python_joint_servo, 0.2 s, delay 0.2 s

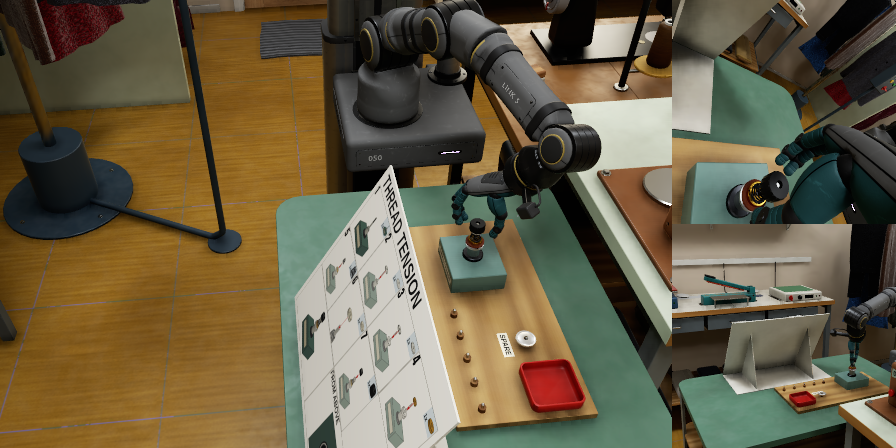R joints -15 53 3 49 -20 110 151, 511 69 118, -1 1 -100, -71 -71 0, 44, tips 13 11 104, 20 69 105, 5 68 105. Torso joints 491. Base. Camera 1277 -230 840, -74 7 -67, 11 99 -2
arm.servo_j([-0.255, 0.931, 0.061, 0.862, -0.347, 1.926, 2.634])
arm.gripper.move(0.044)
arm.move_thumb(0.013, 0.011, 0.104)
arm.move_index(0.020, 0.069, 0.105)
arm.move_middle(0.005, 0.068, 0.105)
torso.move(0.491)
base.move(0.000, 0.000, 0.000)

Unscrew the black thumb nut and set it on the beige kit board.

arm.gripper.move(0.031)
arm.move_thumb(0.013, 0.017, 0.104)
arm.move_index(0.020, 0.060, 0.105)
arm.move_middle(0.005, 0.060, 0.105)
